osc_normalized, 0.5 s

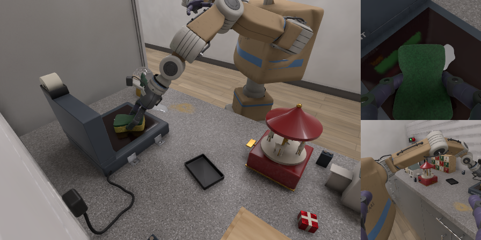R 308 -75 312, -21 97 -9, 97 20 -14, 126, tips 0 -74 146, 0 74 147. L 631 466 69, 66 2 -76, 3 -100 0, 41, tips 0 32 147, 0 -26 148. Camera 482 993 455, -3 -80 -60, -100 7 -4

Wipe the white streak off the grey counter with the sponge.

[0.003, -0.003, -0.001, 0.000, 0.000, 0.000, -1.00, 0.000, 0.000, 0.000, 0.000, 0.000, 0.000, 0.254, -0.251, 0.001, 0.000, 0.000, 0.000, 0.59, 0.000, 0.000, 0.000, 0.000, 0.000, 0.000]
